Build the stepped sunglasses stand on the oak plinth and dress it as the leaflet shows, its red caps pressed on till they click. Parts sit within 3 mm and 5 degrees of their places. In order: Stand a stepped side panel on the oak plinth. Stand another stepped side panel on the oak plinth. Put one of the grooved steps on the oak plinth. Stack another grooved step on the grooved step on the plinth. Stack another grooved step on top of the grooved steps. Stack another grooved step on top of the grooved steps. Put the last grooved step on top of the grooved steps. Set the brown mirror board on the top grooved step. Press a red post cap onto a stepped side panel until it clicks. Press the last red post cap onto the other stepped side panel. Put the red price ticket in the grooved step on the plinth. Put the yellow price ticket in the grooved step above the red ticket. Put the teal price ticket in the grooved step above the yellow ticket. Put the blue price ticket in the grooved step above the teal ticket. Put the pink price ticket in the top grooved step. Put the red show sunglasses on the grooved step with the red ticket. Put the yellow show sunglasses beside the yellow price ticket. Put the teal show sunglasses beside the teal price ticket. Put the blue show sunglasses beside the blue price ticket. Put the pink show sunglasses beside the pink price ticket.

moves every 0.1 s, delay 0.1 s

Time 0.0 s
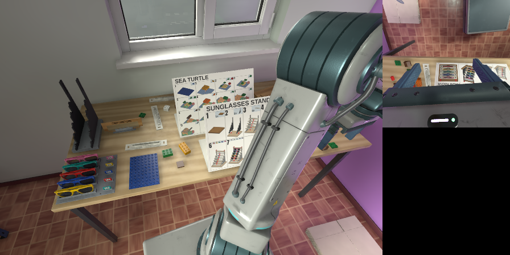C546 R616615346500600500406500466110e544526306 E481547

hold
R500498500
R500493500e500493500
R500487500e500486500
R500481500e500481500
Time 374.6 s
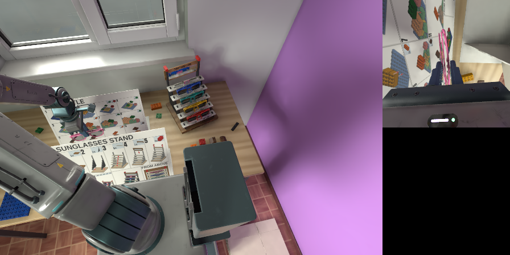C557 R389674358500600500534500406016e400548303 E400557

R551488520500498500500e525489517
R551488520500498500500e524491516
R550488520500498499500e524493516
R551488520500498499500e525493517
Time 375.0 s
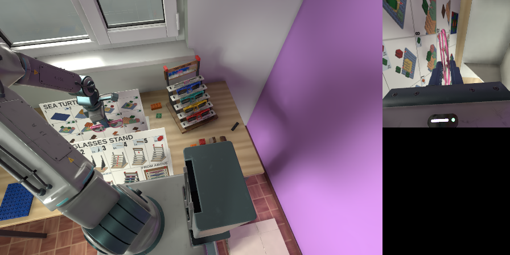C557 R414668368500600500537500407016e411543310 E400557

R551488521500498500500e525495517
R550488522500498500500e525497517
R550488523500498500500e524499517
R550489524500498499500
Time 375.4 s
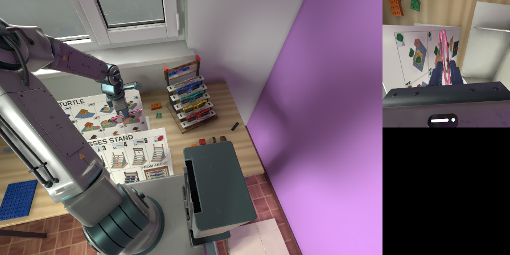C557 R433664376500600500540500408016e422542318 E400557

R549490524500498499500
R547490526500498500500
R547490529500498500500
R546491531500498500500
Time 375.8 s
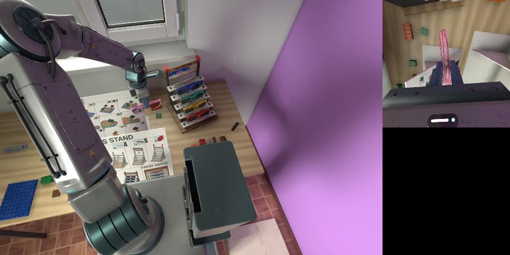C557 R454659388500600499542499409016e433544326 E400557

R544493533500498500500e521516524
R542494535500498500500e520519524
R536495533
R529496530501499500500
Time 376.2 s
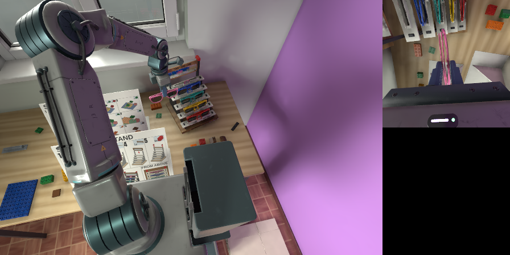C557 R473656402500600499545499411016e442551337 E400557

R521498524501498500500
R515499518
R512499517
R512499517
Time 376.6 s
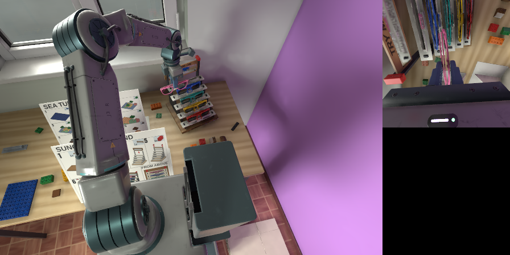C557 R482655413500600499547499412016e448557343 E400557

R512500517500499500500
R512500517
R511500517
R510500518
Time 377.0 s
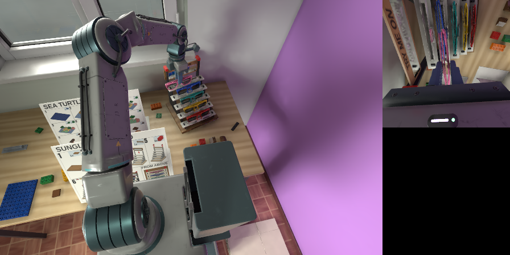C557 R486655420500600499548499412016e453564347 E400557

R510500518500499500500
R510500518
R509501518501499499500
R508502518
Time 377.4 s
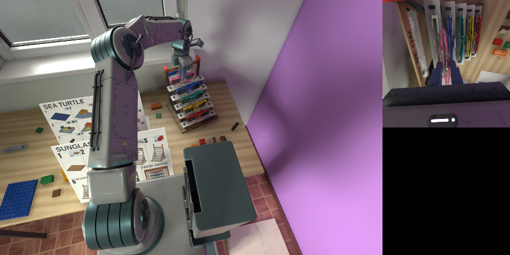C557 R490655428500600499548499413016e458571351 E400557

R505507515500499500500
R502512512
R500510506
hold
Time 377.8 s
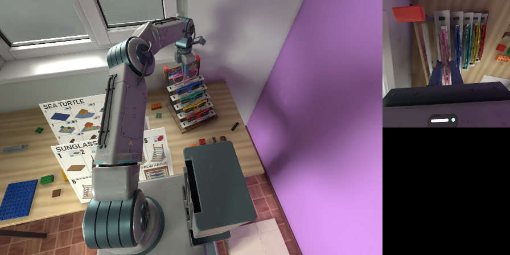C557 R492659434501600499549499413015e462579354 E400557

hold
hold
R500503501500501500500
R500506501
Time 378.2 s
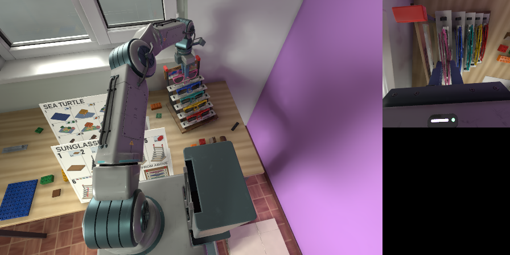C557 R492660434501600499549499413016e462579355 E400557

R500508501
R500507501
R500506501
R500505501
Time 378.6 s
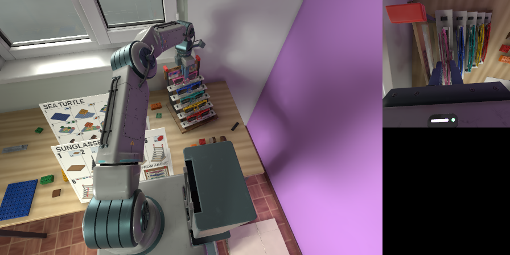C557 R492663434500600499549499413016e462581355 E400557

R499504501
R499503501500500501500
R499502501
hold
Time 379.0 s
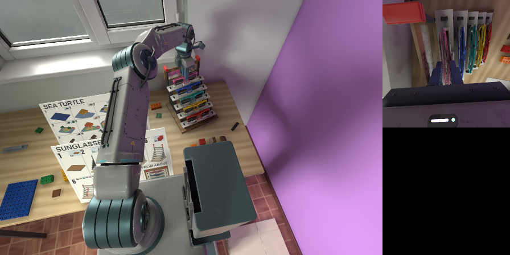C557 R492664435500600499548499413016e463582356 E400557

R499501500501500500500
hold
hold
R500501500500500500505
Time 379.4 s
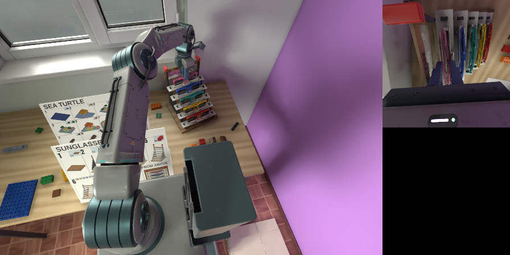C557 R492664435500600499548499412016e462582356 E400557

R500501500500500500503
R500497499
R500492499
R500487500e498496499
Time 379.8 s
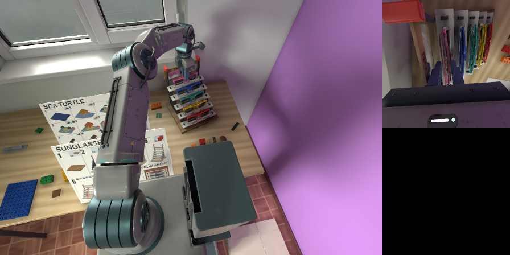C557 R492663434500600499548499412019e462581355 E400557

R501485500e498496499
R500489500
hold
hold
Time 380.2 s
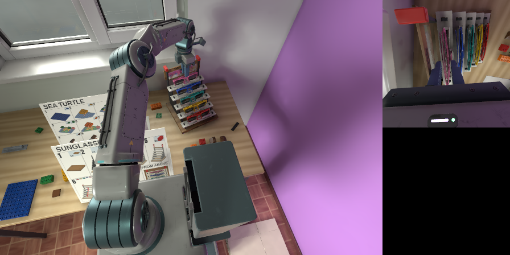C557 R492659434500600499548499412019e462579355 E400557

hold
hold
R501489497
R504478493
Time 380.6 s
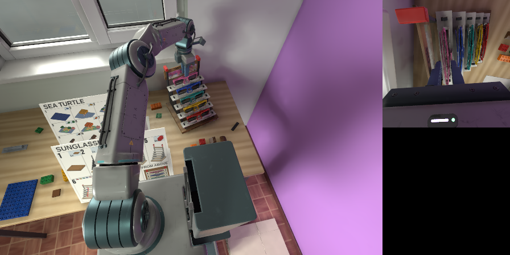C557 R492657434500600499548499412019e462578354 E400557

R510474481
R515477470500501500503
R518478465
R519478464500501500523
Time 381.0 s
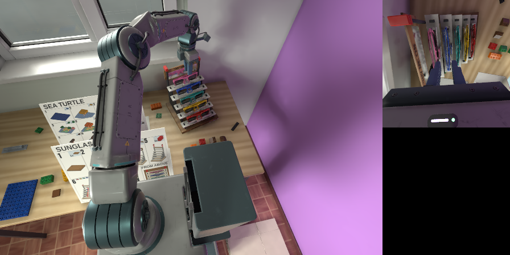C557 R499646421500600500548500412036e460564348 E400557

R518479464
R517480465500500500525e498472481
R514483471
R510488479
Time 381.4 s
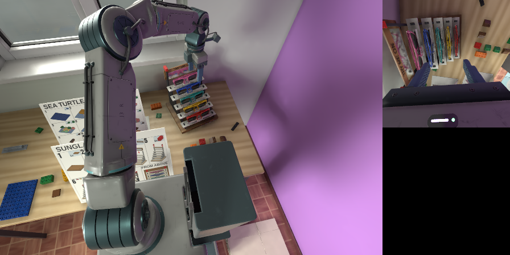C557 R505638409500600500547500412070e460551339 E400557

R506494489499501500500
hold
hold
hold
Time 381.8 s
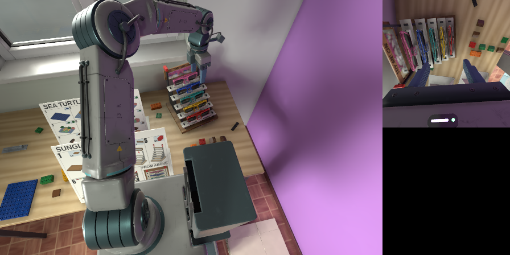C557 R507637406500600499547499412070e460549337 E400557

R500499500
hold
hold
hold
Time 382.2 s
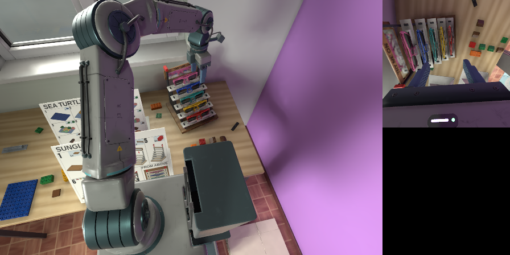C557 R507637406500600499547499412070e460549337 E400557

hold
hold
hold
hold
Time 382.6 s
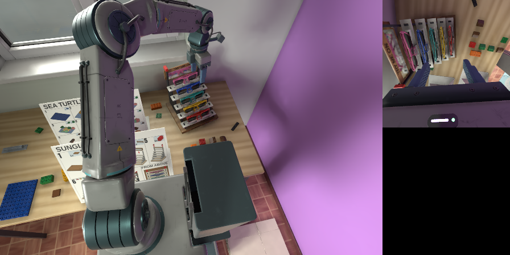C557 R507637406500600499547499412070e460549337 E400557

hold
hold
hold
hold
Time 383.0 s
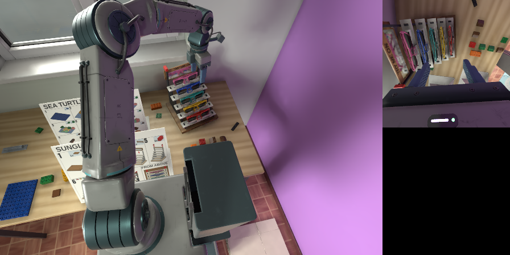C557 R507637406500600499547499412070e460549337 E400557

done
